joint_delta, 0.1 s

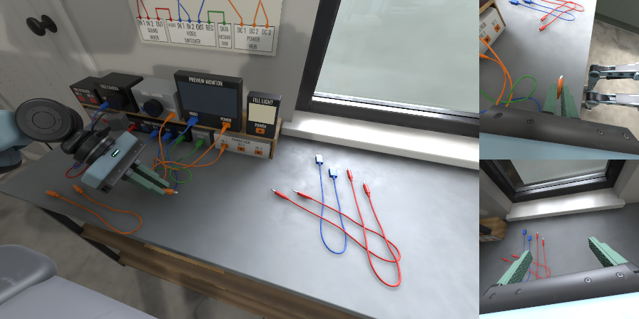R joints 130 80 -64 129 81 -79 42, 505 -343 264, 69 11 -71, 15 -99 -1, 110. L joints 119 85 -87 126 122 -57 -55, 413 257 94, 7 -70 -71, -99 -10 0, 9. Torso joints 273. Base. Head 17 46. Camera 231 24 430, 67 21 -72, 29 -96 0

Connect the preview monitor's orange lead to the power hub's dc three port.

L510478508547377580724491 B500500500
